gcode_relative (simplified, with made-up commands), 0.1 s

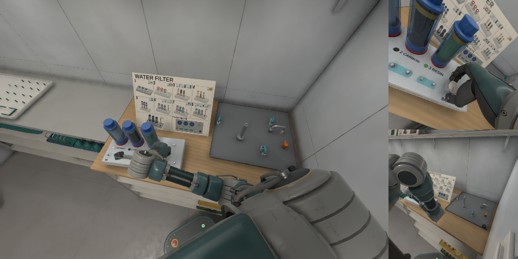R 444 -24 83, 0 -2 -100, 77 -64 1, 36, tips 14 21 124, 24 71 125, 6 73 125, -10 43 56, -22 42 51. Base. Head -27 56. Camera 116 -32 737, 50 -25 -83, -45 -89 0

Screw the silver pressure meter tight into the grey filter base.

G91 G1 X-0.2 Y-0.9 Z-0.4 A0.3 B-0.1 C10.8 S49.3
M100 (ring) 0.0 -1.0 2.0
